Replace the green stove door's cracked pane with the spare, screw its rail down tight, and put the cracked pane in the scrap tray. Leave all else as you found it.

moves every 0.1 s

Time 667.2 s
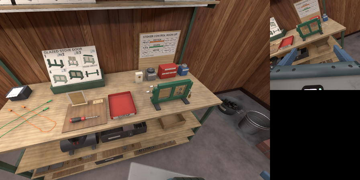C542 R613603273487532594598520506110e552528215 E511542

hold
R500497500
R500491500e500491500
R500482500e500482500
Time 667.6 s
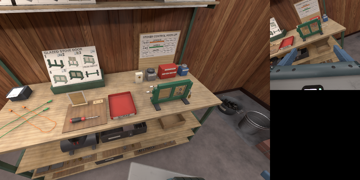C542 R613602273488532594598520506110e552529216 E511542

R500475500e500476501
R500473500e498475504
R500475500e499477502
R500477500e500478500
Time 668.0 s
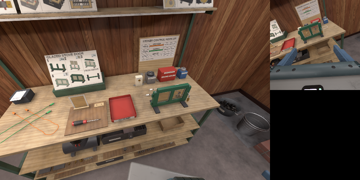C542 R613601273488532594598520506110e552529217 E511542

R500478500e500478499
R500482500e502480496
R500490500e503486494
R500497500e502495495
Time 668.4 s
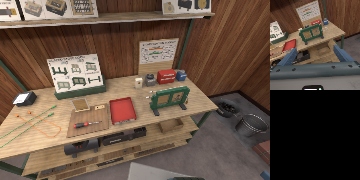C542 R613603273487532594598520506110e552529216 E511542

hold
hold
hold
hold
B500500501
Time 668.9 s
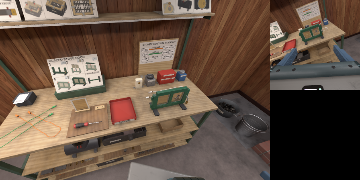C542 R613603273487532594598520506110e552529215 E511542

B502500508
B506500519
B510500533
B514501545
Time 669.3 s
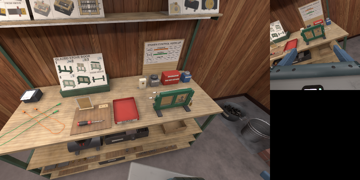C542 R613603273488532594598520506110e552528214 E511542

B517501556
R500500501 B520501565
B523501571
B525502578
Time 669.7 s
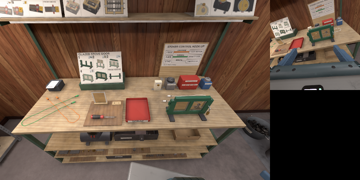C542 R613603273488532594598520506110e551528214 E511542

B526502583
R499500501 B526502585
B526502584
B525502582
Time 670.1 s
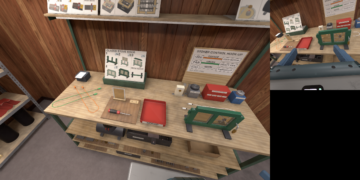C542 R613603274487532594598520506110e551528214 E511542

B524502579
B523502572
B521502565
B518501555
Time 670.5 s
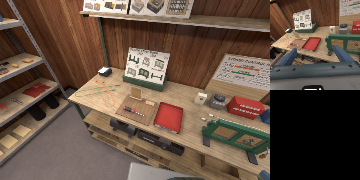C542 R613603274487532594598520506110e551528214 E511542

R500499499 B514501545
B510501533
B507501522
R500500499
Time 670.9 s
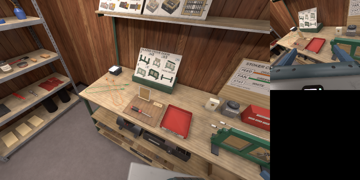C542 R613603273487532594598520506110e552528215 E511542

hold
hold
hold
R501500500
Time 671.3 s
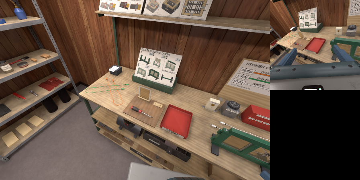C542 R613603273487532594598520506110e552528215 E511542

hold
hold
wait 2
B500500500 E492502
E468506
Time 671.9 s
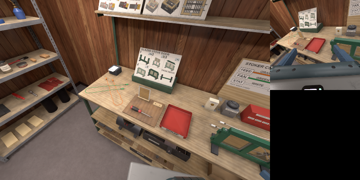C542 R613603275486532594598520508110e552528216 E510542

E435513
E402520
E383524
E382524
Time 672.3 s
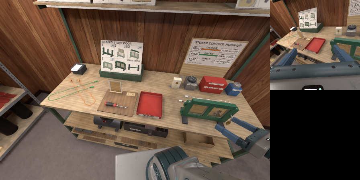C547 R589601314453532582588520543110e554527237 E489547

E400520
E434513
hold
hold
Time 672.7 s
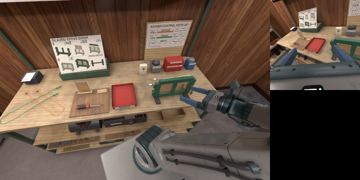C550 R562600336431532566572520566110e551526253 E472550

hold
hold
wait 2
R489500508501489489460
R478500516503478477460
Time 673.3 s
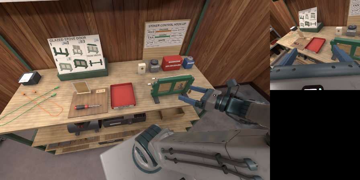C550 R560600338430535562570516570092e550525255 E472550

R470500523504471470472
R469501522504470470500
R469501521504468470500
R469502523504468471500
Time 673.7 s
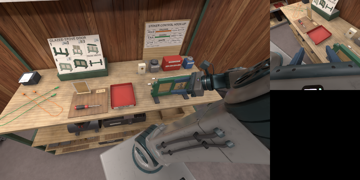C550 R548601347430563534535489593064e540519268 E472550

R468503524504467472500
R467503524504466473500
R464503525503465474500
R461504526503465475500
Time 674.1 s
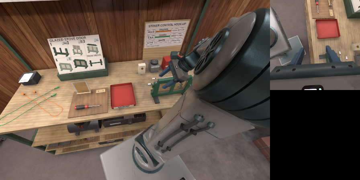C550 R534602357449586508482480596064e532517277 E472550

R457506526502463477500
R455507525501462479500
R451510525500461481500
R448513525499461482500
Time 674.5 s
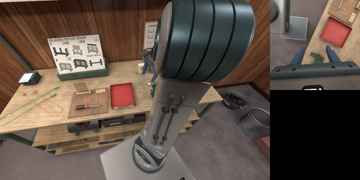C550 R515605367479597490431492572064e518516291 E472550

R445515523498461483500
R443517521497461484500
R442519518497461486500
R441520516496461488500e446520523
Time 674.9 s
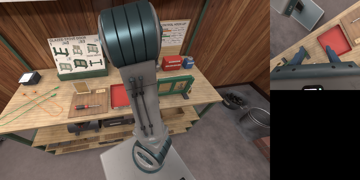C550 R492612376510598483404514524064e496521304 E472550

R440522514495462490500e447523520
R439525511494463490500
R440527507493465491500
R441528505493465493500
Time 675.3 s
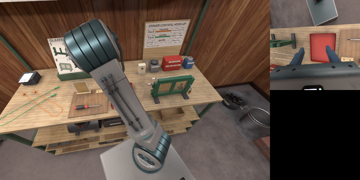C550 R468622380532594486408527471064e475532312 E472550

R440529502492466494500
R440531499492467495500
R441533496491468495500
R442533493491468496500
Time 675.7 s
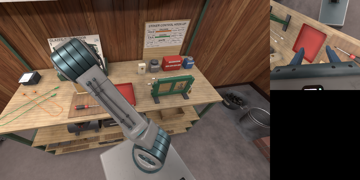C550 R443634380545589493434528430064e460544317 E472550

R443534490490469497500
R444534487490470497500
R445536484489471498500e470537499
R445536482489471499500
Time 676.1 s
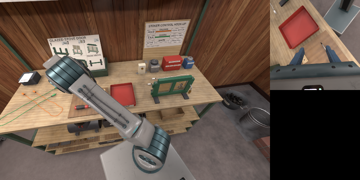C550 R420648374550586501472518406064e447559318 E472550

R447536480489472499500
R451534481489473499500
R460529484491478500500
R471521489493484500500
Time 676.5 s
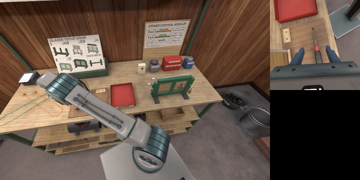C550 R401662367550586507508503400064e438575318 E472550

R484511494
R494504498499497500500
hold
hold
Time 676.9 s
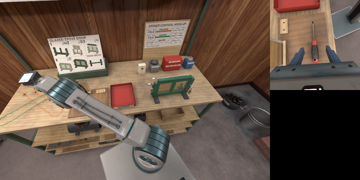C550 R396665365550586508516500401064e436580318 E472550

hold
hold
R495514501500501501492
R490530501
R488543501
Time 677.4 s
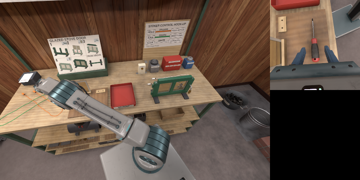C550 R394670365549587508515500401056e434585319 E472550

R490543502
R496535501
R501526501
R502517500
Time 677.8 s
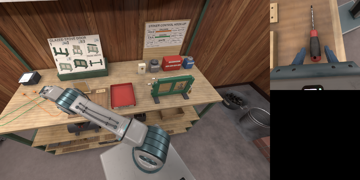C550 R392685366549587507515500401056e432597320 E472550

R502512500
R501507501
hold
R501501500500500500460
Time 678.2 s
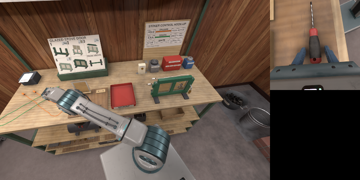C550 R392688366549587507515500401056e432599321 E472550

R501501500500500500460
R500501500500500500460
R500500501500500500490
R500500501500500500490
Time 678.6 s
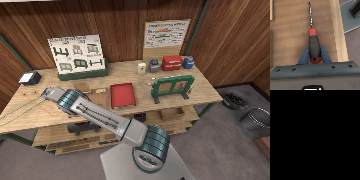C550 R392688366549587507515500401033e432599321 E472550

R501500501500500500490
hold
hold
R500500500
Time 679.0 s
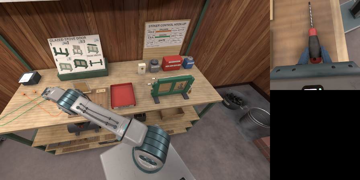C550 R393688366549587507515500401033e432599321 E472550

hold
hold
hold
R497487497497499507500
R493473493494497514500
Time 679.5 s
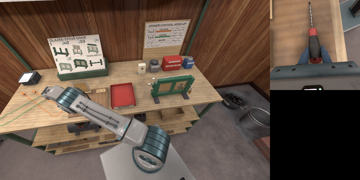C550 R392685365544590505516498401033e433596321 E472550

R492460490492496521500
R494457489490496524500
R496454491488496527500
R499454491487495530500e550436516
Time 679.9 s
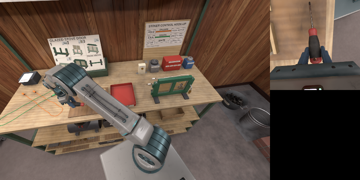C550 R389668361510599494524491403033e445568324 E472550

R504456493486494532500e559444522
R509458494485493534500e566455530
R514464498484493535500
R518469500484493536500
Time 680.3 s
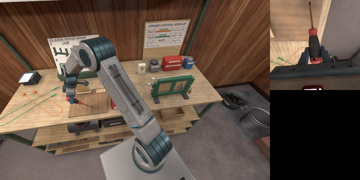C550 R393652359466590474538487408033e470548335 E472550

R521477503484493536500
R523483505484494535500
R524492507484494534500
R523497508485494533500
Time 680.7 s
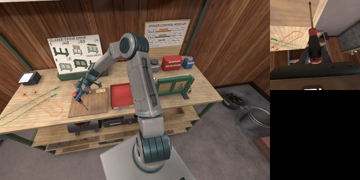C550 R402646361433559454551491415033e500554355 E472550

R521503509487494531500
R519506509488495529500
R516509508490496524500e532559527
R513510507492497519500e521550518
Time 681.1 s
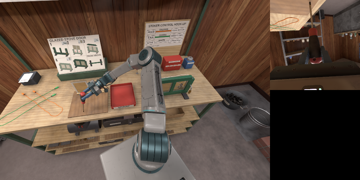C550 R410649364422524443559499419033e519578370 E472550

R507510503496498510500e509529509
R503509501499499502500
R500507500505500493500
R499507499510500486500
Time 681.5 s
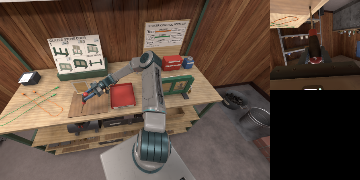C550 R411652365422523442560500420033e521585372 E472550

R499505499515500480500
R500503500517500477500
R501502500517500476500
R501503501517500476500
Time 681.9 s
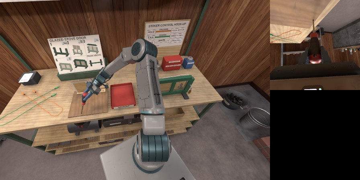C550 R411652365434556450560500420032e511565364 E472550

R502504502518500476490
R501503502518500476500
R502503502516500479500
R502502502513500483500
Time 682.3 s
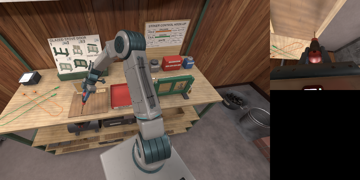C550 R412653366454581465560500420032e496549350 E472550

R501502502510500488500
R501502502507500491500
hold
hold
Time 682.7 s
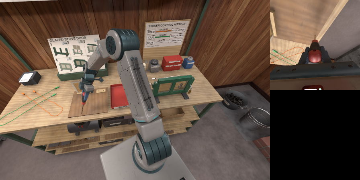C550 R412653366461587471560500420031e490546344 E472550

hold
hold
hold
R501502500502500497500
R501503501503500496500
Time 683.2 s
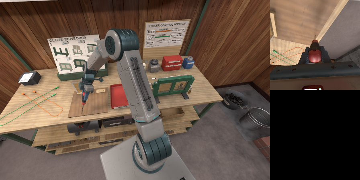C550 R412653366462588471560500420031e490545344 E472550

hold
hold
hold
R498491499505500493500
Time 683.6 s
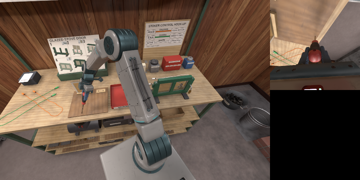C550 R412653366464589472560500420031e489545343 E472550

R495481497509500488500
R489476494514500482500
R488481493516500479500
R485488493518500476500
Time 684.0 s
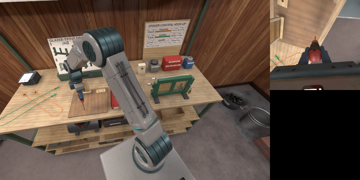C550 R408645364488599491560500420031e478539329 E472550

R484495492519500474500
R484504492519500474500
R485509493518500476500
R487512494516500479500
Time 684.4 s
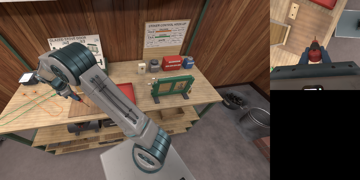C550 R402647361522596516560500420031e459545316 E472550

R490512495513500483500
R494511497
R499508498
R501504500498500503500
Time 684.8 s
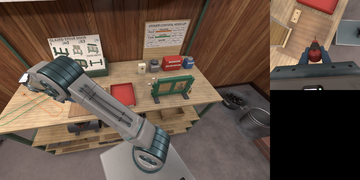C550 R400651359532592524560500420031e449553312 E472550

R500502499496500505500
R499500500496500506500
R500500499496500505500
R501499499497500504500
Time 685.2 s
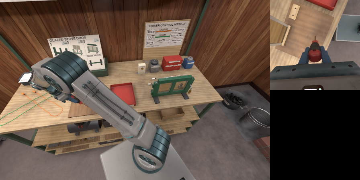C550 R400651359525595519559500420031e452550314 E472550

Re501498498
R500500500500500500500
hold
hold
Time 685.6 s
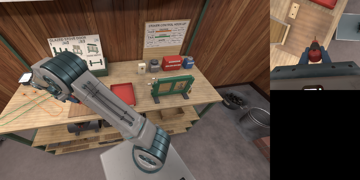C550 R399651359525595518560500420031e452550313 E472550

R503484502503513503500
R506467503506526506500
R515454505508540509500
R527452508510548511500
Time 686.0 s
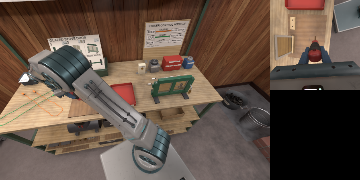C550 R404638361523596517522511403031e456544310 E472550

R540458511511553511500
R549466512510554511500
R555475514509554511500
R557478515509555510500
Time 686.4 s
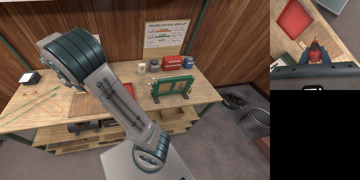C550 R423625366519597514448522418031e470532305 E472550

R558479514509555509500
R558479513508555509500
R558479513508555509500
R558479513507555509500
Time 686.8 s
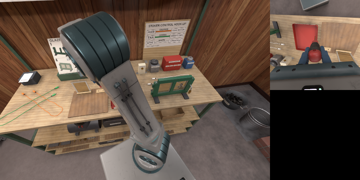C550 R447616372515598511403517481031e484524300 E472550

R557480512507555508500
R558480513506555507500
R557480513506555507500
R557480513505555507500
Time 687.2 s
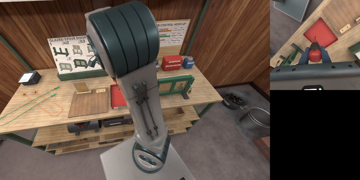C550 R470608377512599509417505556031e496520297 E472550

R557480512505555507500
R557480512504556506500
R556481512504556506500e513497498
R556483512503556505500
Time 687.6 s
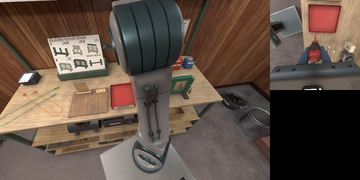C550 R493600382508600506481496598031e504518296 E472550

R556487512503555505500
R558491513502555504500
R559496514501556504500
R558501514501556504500
